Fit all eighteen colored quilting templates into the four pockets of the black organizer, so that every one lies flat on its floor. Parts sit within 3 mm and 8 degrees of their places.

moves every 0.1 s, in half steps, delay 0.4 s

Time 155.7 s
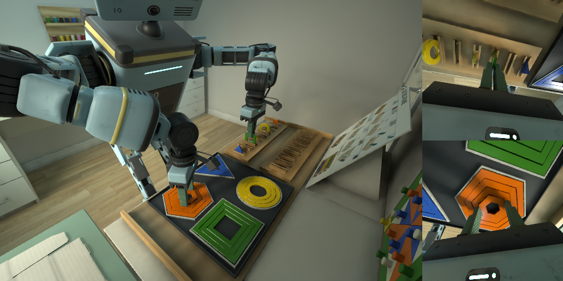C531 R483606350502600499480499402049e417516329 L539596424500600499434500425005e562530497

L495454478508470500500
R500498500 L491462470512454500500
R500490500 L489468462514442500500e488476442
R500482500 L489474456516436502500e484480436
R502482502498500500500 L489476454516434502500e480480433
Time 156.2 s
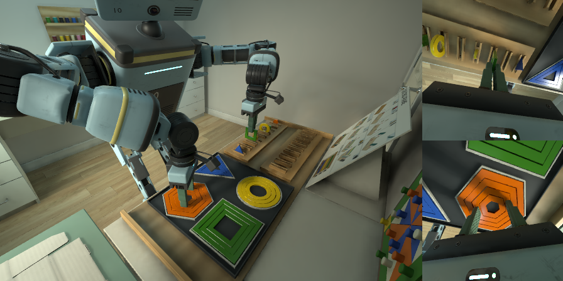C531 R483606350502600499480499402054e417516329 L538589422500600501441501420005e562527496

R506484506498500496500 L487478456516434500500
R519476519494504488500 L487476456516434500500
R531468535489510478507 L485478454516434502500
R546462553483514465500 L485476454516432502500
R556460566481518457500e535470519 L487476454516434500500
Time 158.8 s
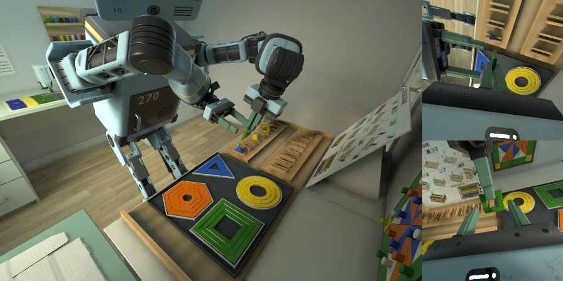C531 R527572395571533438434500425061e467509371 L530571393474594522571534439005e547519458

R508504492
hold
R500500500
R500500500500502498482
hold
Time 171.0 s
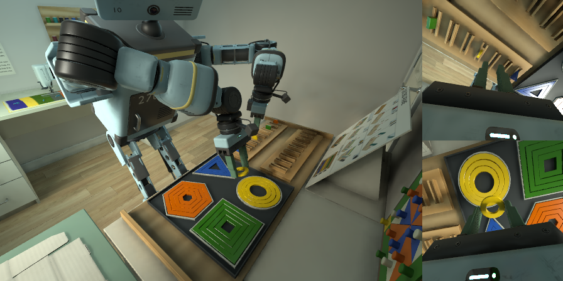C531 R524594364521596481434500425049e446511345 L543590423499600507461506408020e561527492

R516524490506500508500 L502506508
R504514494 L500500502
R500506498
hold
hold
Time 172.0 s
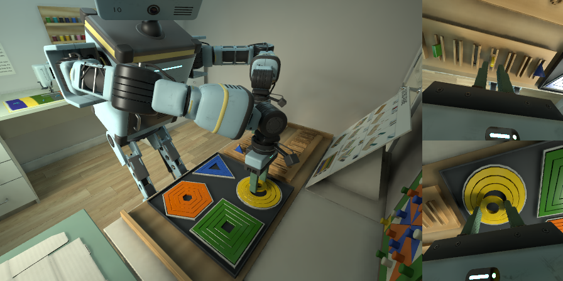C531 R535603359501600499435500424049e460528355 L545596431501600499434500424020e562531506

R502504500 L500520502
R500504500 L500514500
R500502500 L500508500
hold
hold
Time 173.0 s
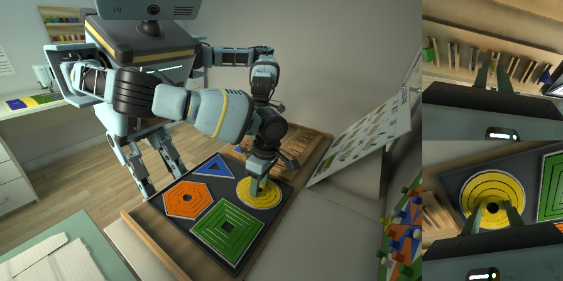C531 R535605357501600500435500424049e461530355 L546602431501600499435500424020e562534506

hold
R502500500
hold
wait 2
R500500500
R500498500500500500510 L500498500
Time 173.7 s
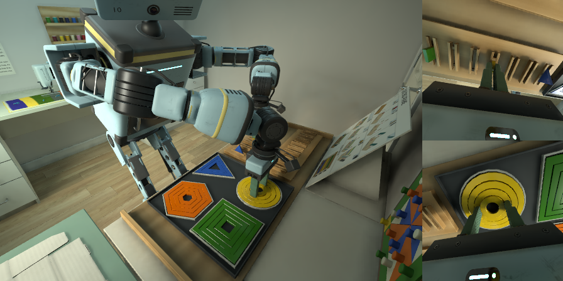C531 R535606357501600500435500424049e461530355 L546602431501600500435501424005e562534506

R500498500500500500505 L500492500
L500484500
L500470496500496502500
R500498498 L498456490502488502500e500474490
R500492498 L495456480508470500500
R500484500 L491462470512454500500
R498482502498500498500 L487470462514442500500
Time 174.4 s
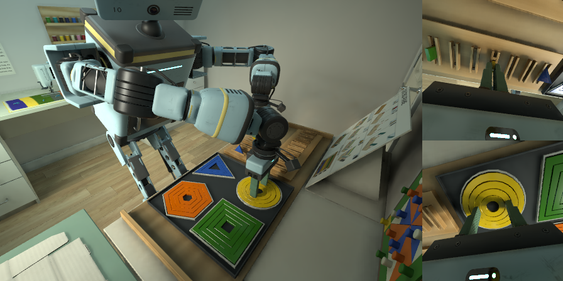C531 R535605357501600500435500424054e461530355 L546600431501600500435501424005e562533506

R492482504496500496500 L487478458516436502500
R480480509492500490500 L485482458516438502500e490484438
R466474515486500484500 L485482460514440500500
R451474523483500479500 L487482462514444500500
R443476528479500475500 L489484466512448500500
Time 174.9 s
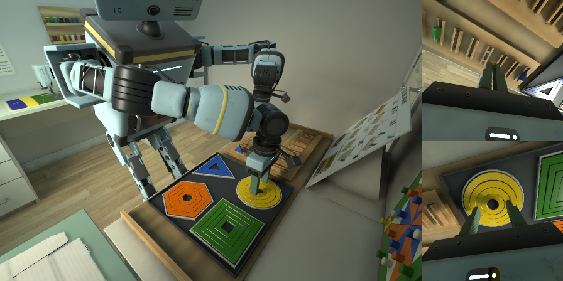C531 R535603357501600499435500424054e460528354 L544590425499600508462507408005e562528496

R439478532477500473500 L489486466512448500500
R433474536475500471500e458430491 L487484462514444500500
R429470540473500469500e468438499 L485482458514440502500
R439468548471500467500e488454510 L483480454514438502500
R459468551473500467500 L483480456514444500500
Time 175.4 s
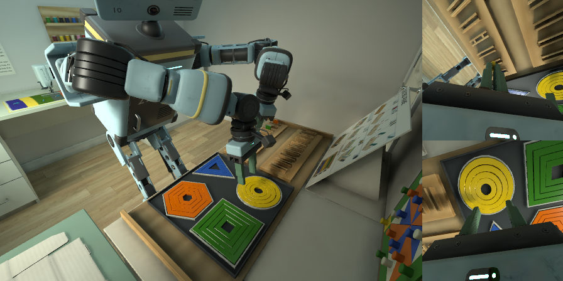C531 R525596362517597485435500424054e449515345 L540585414490598518515520403005e559525481

R481480535483500477500e512500508 L489488472508466500500
R496492512e502528490 L496496490502488500500
R502500502500500498481e495540480
R511490518492500490500e516526500 L490494486502494500500
R527474551477500473500e563510548 L473484463504484500500
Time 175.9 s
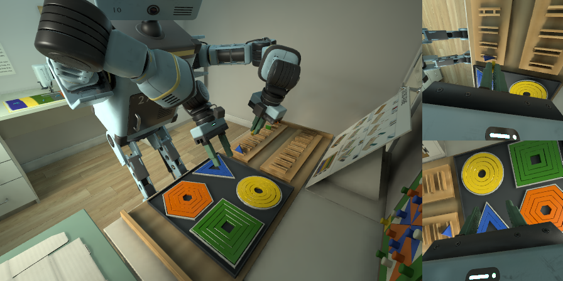C531 R510588373544581462435500424054e443502346 L536580403477595523562532428005e554524468

R540460573467500463500e592500585 L467480457504486500500
R548458581465500459500e599494611 L475486467
R550462571467500461500e585496610 L487490482500498500500
R550470555473500467500e563508592 L494496492
R541482531481500477500e538512559
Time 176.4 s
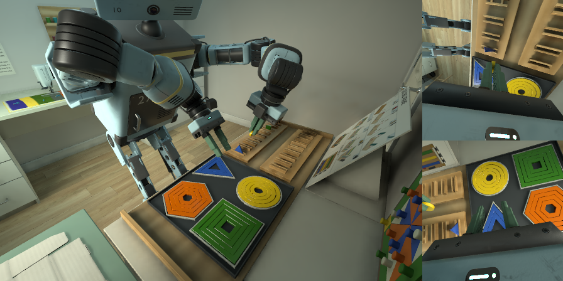C531 R512584379554570453434500425035e449507348 L533578398475594523569534437005e551523463

R530496507490500490500
R516502496496500496500 L500500500
hold
hold
R502500498
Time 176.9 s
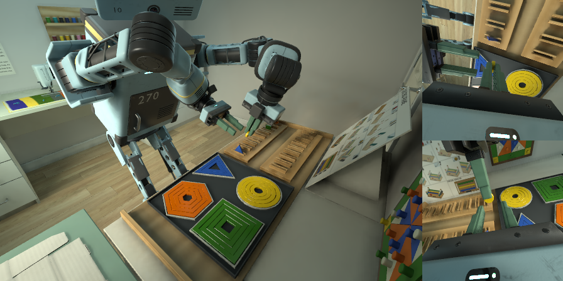C531 R524575396570536439434500425035e468508372 L529576393474594523571534439005e548522458

R510506490
R519510483
R519510483
R516508486
R508506492
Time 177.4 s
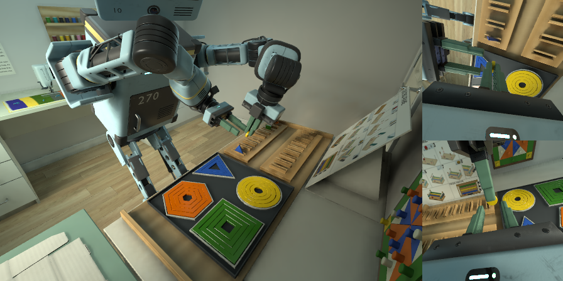C531 R527576396571533438434500425035e469509373 L529576393474594523571534439005e548522458

hold
R500500500
R500500502500500500482
hold
R500500500
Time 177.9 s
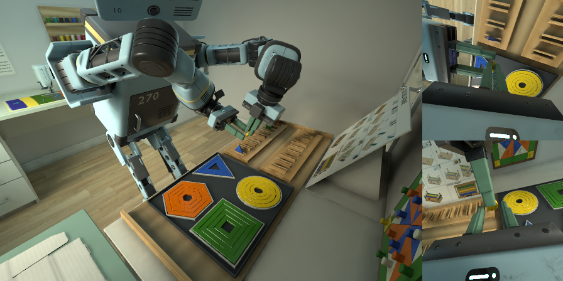C531 R531578392571533438434500425035e468510372 L529576393474594523571534439005e548522458

hold
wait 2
L500500502500500500515
hold
hold
L500500500
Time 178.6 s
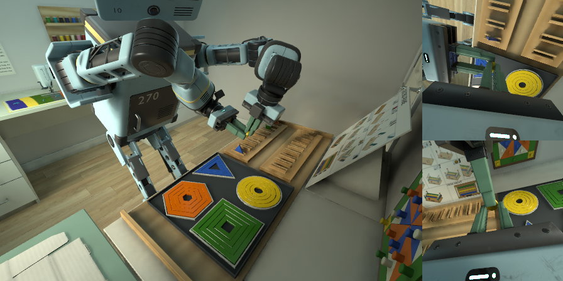C531 R531578392571533438434500425024e468510372 L529576393474594523571534439005e548522458

R498502498502500500500 L502496500
R496508496504500502500 L504488498500502500500
R488518486508500510500 L514484508498510500500
R481526473515500518500e477490465 L525484525494522500500
R475530459523500529500e460488443 L535500547490536500500
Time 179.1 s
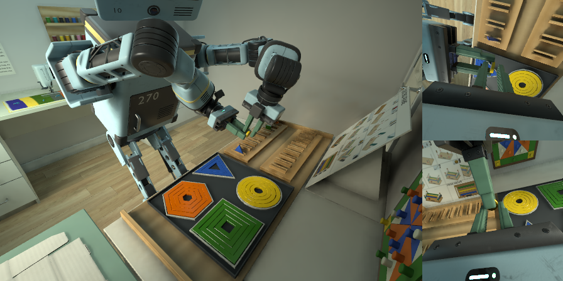C531 R531578392571533438434500425024e468510372 L529576393474594522571534439020e548522458

R470532447529500535500e442484426 L542518569488550498500e536500569
R466532443533500539500 L548532583486558498500e542506585
R468530443533500539500 L548532585486560500500e537508591
R480530445533500539500 L548534587486560500500
R497528450533500539500 L548534585486562498500
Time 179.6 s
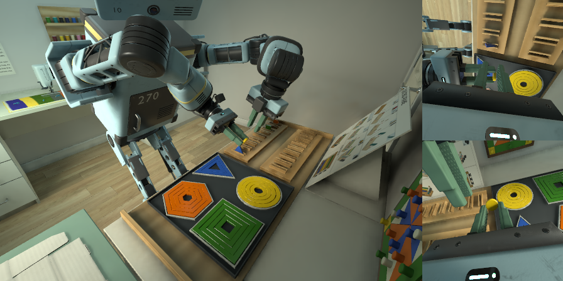C531 R527583386566549443434500425024e463509364 L534573398478595522561531427020e551521464

R517530454533500541500 L550538587486562500500
R535526459533500539500 L550534585486562500500
R543524463531500537500 L546532583486560500500e505512602
R543522469529498535500 L542532577486556498500
R541522471527498531500 L542528573486554498500
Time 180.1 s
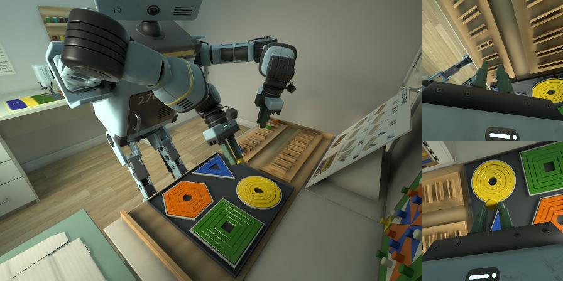C531 R521591371542583464434500425024e448508347 L547582421491598518512519402020e560524489

R533528475521500527500 L540530575488554500500
R523530483515500518500 L538528569490550500500
R512524490508500508500 L529522551492536500500
R504516494502500502500 L515512530494522500500
L506504512
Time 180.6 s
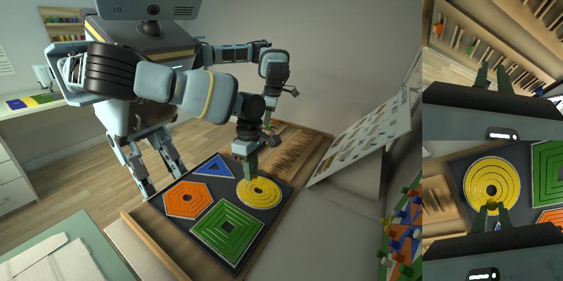C531 R531598361511599491435500424024e454520349 L559591443499600506459506409020e561529517

R500502500500500500500
R500500500
hold
R500502498 L500502500500502500500
R498504494 L500506498
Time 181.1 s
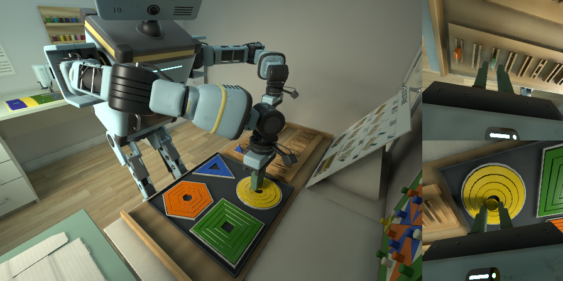C531 R534603359502600499435500424024e459528354 L565596455500600499435500424020e558532532

R498506492 L500514498
R500508494 L500522498
R500508498 L500524500
R500506502 L500520500
L500512500500500498480
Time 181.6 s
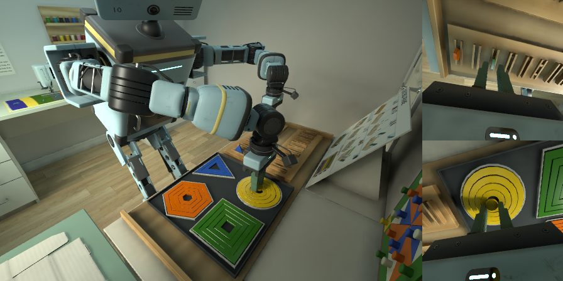C531 R534604358502600499435500424024e459528354 L566597454500600499434500425020e558532531

R500502500 L500506500
R500502500
R500502500
hold
hold
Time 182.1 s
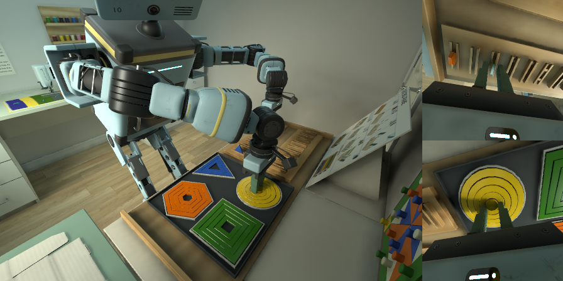C531 R534605358502600499435500424024e459529354 L566602454501600500434500425012e558534530

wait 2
L500492500
R500500500500500500510 L500482498500498500500
R500500500500500500506 L496466492502492500500e504482488
L491454482504484502500e507476478
L481452461510466502500
R500498500 L474462443514446502500
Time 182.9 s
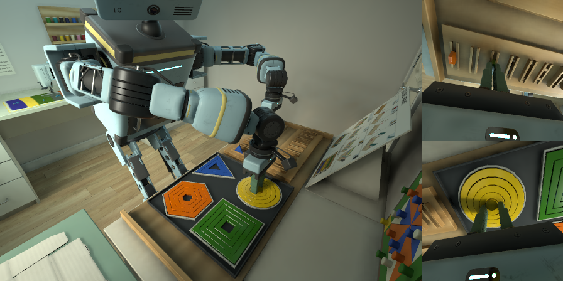C531 R534606358502600499435500424024e459529354 L566600454501600500434500425005e558534530

R498494500 L466476433516436500500
R500482498 L462476427516432500500e511482396
R498480500 L460478425518430501500
R494482504498500498500 L460478425518428501500
R480478509490500490500 L460478423516428502500
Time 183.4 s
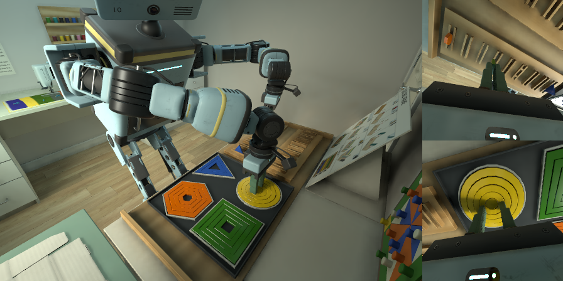C531 R534605358501600499435500424030e459529354 L561590445498600508461506408005e561529520

R462472517485500482500 L460478425516430502500
R449472525481500477500 L462480433514436500500e484488422
R443474528479500475500 L466484439514442500500e482488431
R437476532477500473500 L468484441512448500500e480490435
R433472536475500469500 L462482433510452500500
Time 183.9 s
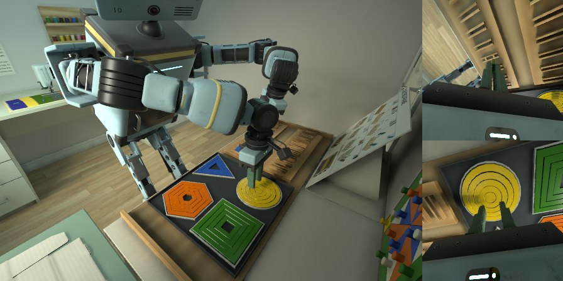C531 R531600359507600494435500424030e456524351 L551584424488597520524522406005e561526493

R431472542473500467500 L454482427508460500500
R445468548471500465500 L444482424506476500500
R470464555469500463506e529472537 L444482432502488500500
R506462566467500461500e562480560 L457488451
R536458573465502459500e586496580 L477492471
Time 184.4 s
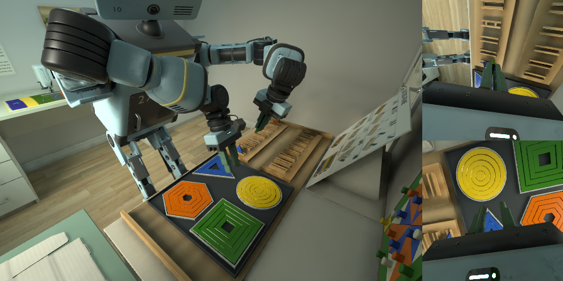C531 R515592368532591472435500424030e443507344 L540579407476594523566533433005e556523474

R550456577465502459500e593506599 L492496488
R552460576467500461500e585512604 L498500496
R552468562471500467500
R547480541479500473500e546532559
R536492515488500484500e523532523
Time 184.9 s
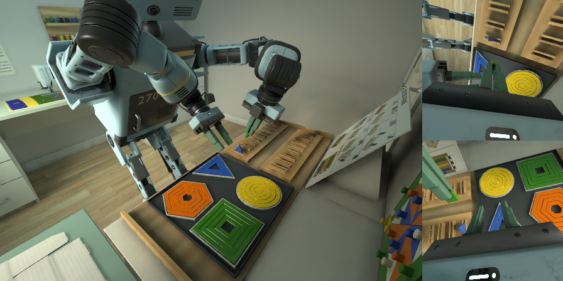C531 R514581385560561448434500425036e453501355 L529576393474594522572534439005e548523459

R522500499494500494500e508522500
Re502514496
hold
R500500500
hold
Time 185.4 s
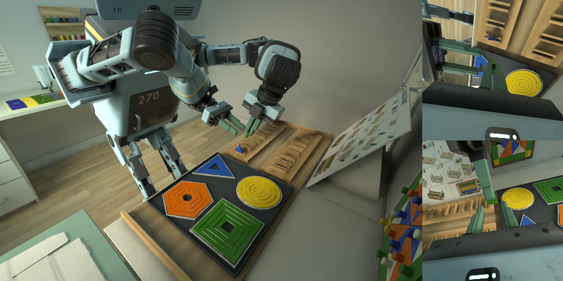C531 R526575396571534438434501425036e469507374 L529576393474594522571534439005e548523458

R504502496
R512506488500500498500
R519510483
R519510483
R514506486
hold
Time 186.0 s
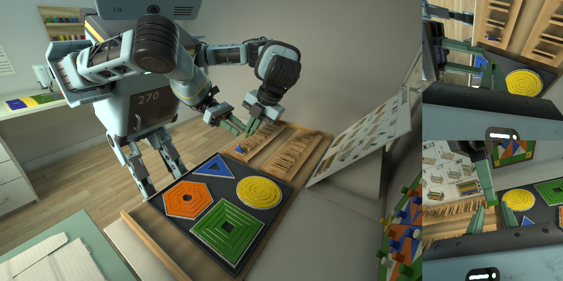C531 R527576396571534438434500425036e469509374 L529576393474594522571534439005e548523458

hold
R500500502500498500482
hold
hold
hold
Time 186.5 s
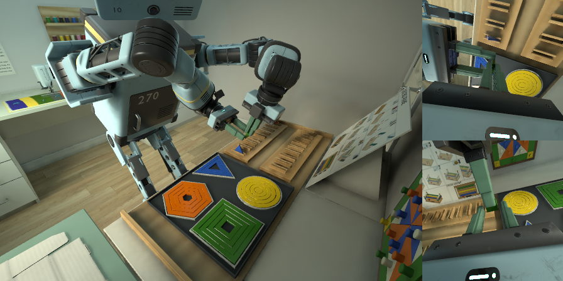C531 R531578392571533438434501425036e468510372 L529576393474594522571534439005e548523458

hold
hold
L500500500502500500515
hold
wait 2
R500502498 L500498500
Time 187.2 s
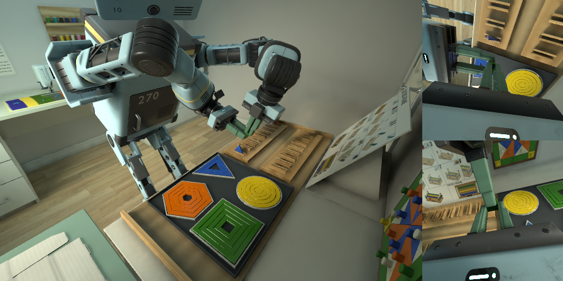C531 R531578392571533438434501424024e468510372 L529576393474594522571534439005e548523458

R496506494502500502500 L504490500498502500500
R488514484506500508500 L508482500498508500500
R477522463514500516500e473488461 L514484508494522500500
R468528439521502525500 L517494519490538500500
R460530421527502531500 L521510533486556498500e519494531
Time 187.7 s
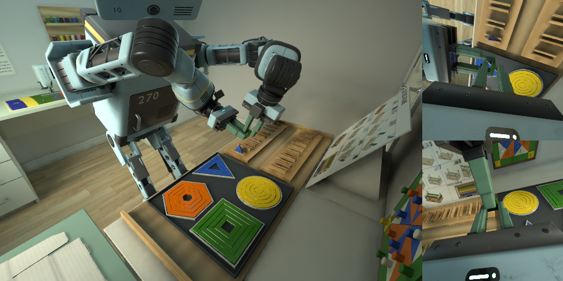C531 R531578392571533438434501424024e468510372 L529576393474594523571534439020e548523458

R454528413529500533500 L519524539484566498500
R453528411531500535500 L519530541484570500500
R455530411533500537500e406482429 L515532538484572500500
R463526411533500537500e410502435 L503532530482572497500
R469526411533500537500e422522444 L487536522482570497500
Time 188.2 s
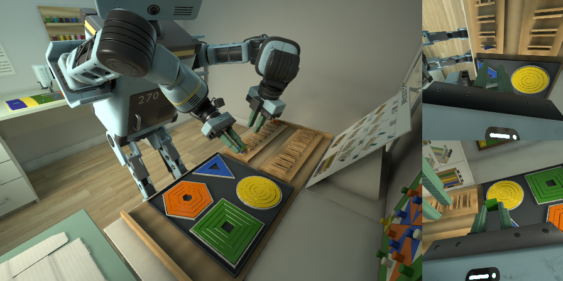C531 R523584377562557446434500425024e458507358 L534574398483596522547527416020e550521462

R477528407533500539500e447524462 L474538511484570500500
R485530408535500541500 L466542505484570500500
R489524408535500541500 L466538503484568500500e506516512
R488526416535498539500 L470536503486560500500e506514514
R490530432529498533500 L478524503488544500500
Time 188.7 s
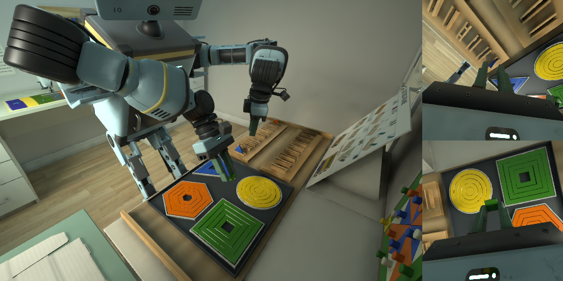C531 R512592352537587468434501425024e434507338 L534584406496599512484512402020e556525474

R495532452519498523500 L486514502492526500500
R497528474510498512500 L494508502
R498518490504500504500 L498502500500502500500
hold
R502502500
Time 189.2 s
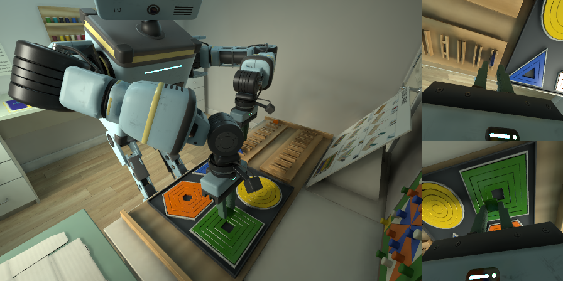C531 R509600330505600498434502425024e433517335 L526592407500600500436501423020e558529477

hold
hold
R498504496 L500506502
R496508492 L500514502
R498508494 L500522504
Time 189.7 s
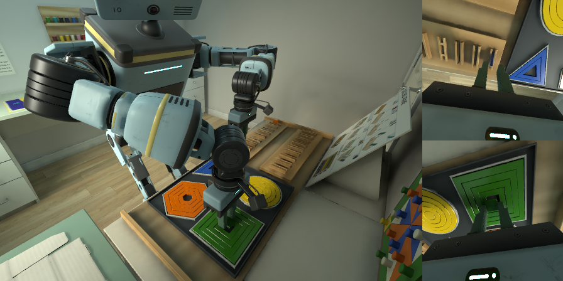C531 R509603328502600501434502425024e436522335 L526593407500600500434500425020e558530477

R500506498 L500524504
R500506500 L500522502
R500506500 L500516500500500500480
R500504500
R500502500 L500502500
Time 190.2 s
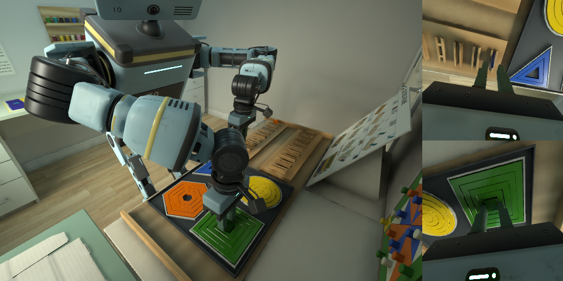C531 R508605327502600501434502425024e436523335 L526596408500600500434500424020e558532478

R500502500
R498502500
hold
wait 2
L500494500
R500500500500500500510 L500484500
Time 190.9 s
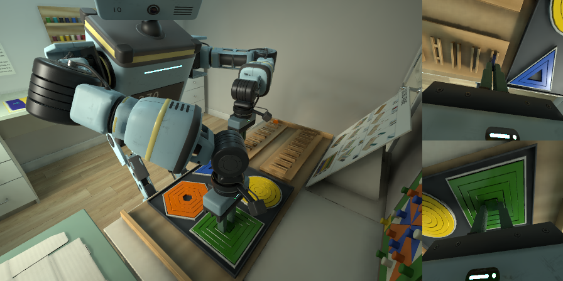C531 R508606327502600500434502425024e436523335 L526599408500600500434500424005e558534478

R500500500500500500506 L500468498500494500500
L502454494502486500500
R500500500 L504452490508470500500e493470480
R500498500 L506460486512454500500e489470472
R500490500 L507468482516442502500e487478470
R500482500 L509472480516436502500
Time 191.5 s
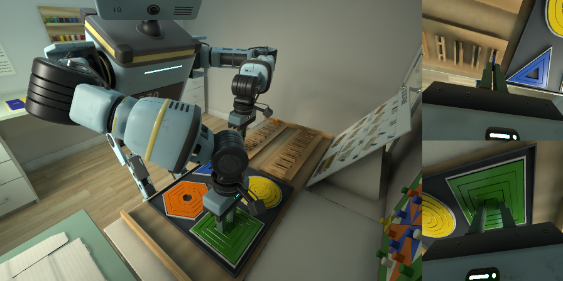C531 R508606327502600500434502425030e436523335 L526594408500600500437500422005e558532478

R500482502 L509476480516434500500
R500484508496500498500 L507476480516434500500
R499478524488496492500 L507474478516434500500
R499472542480490487500 L507474478516434500500e483484469
R498468564471486481500 L507474478516434502500e483482471
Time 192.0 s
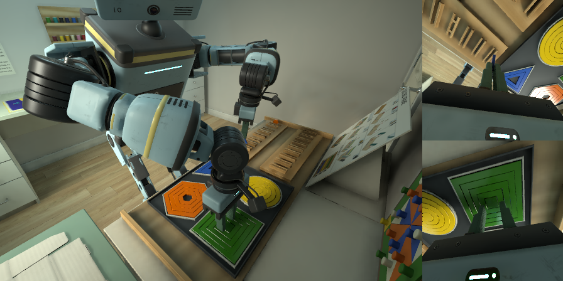C531 R508603327502600500434502425030e435522335 L528584403496599512481511403005e555526471

R500468582465484477500 L507476478516434502500
R501468590463484475500e500458512 L507476478516436500500
R501470592463482475500e514478514 L505480480514442500500
R505468588461482473500e533476527 L502484484510458500500
R510468582465484475500 L502490490506472500500
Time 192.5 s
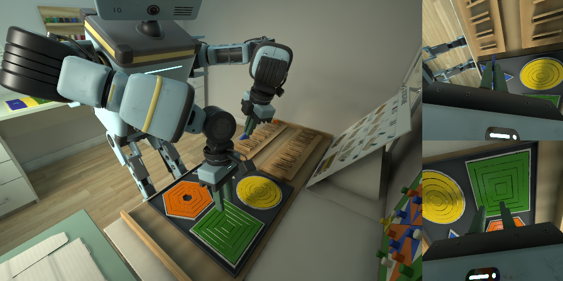C531 R508596338514597483440495421030e432513335 L530577397484596522540526412005e551523463

R507482552478492485500e531498519 L502496496
R503494518492498494500e508522496
R502502502500500500518e495538482 L500500498500500500500
R507492520492496494500e514526500
R520478559476490485500e551500533
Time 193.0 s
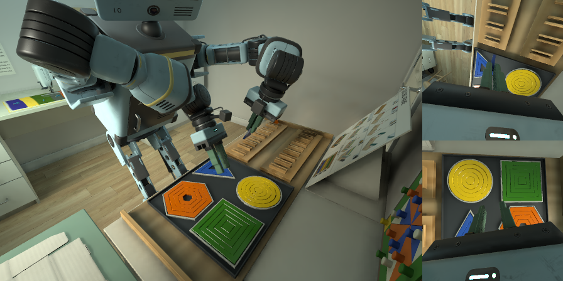C531 R510588362539581456449479416030e438504341 L531573393474594522571534439005e548521458

R532470587467484479500e580494562
R535468591465484477500e588492581
R535468589465484475500e585494590
R535466589465484475500e579500596
R536470579469486479500e565502592
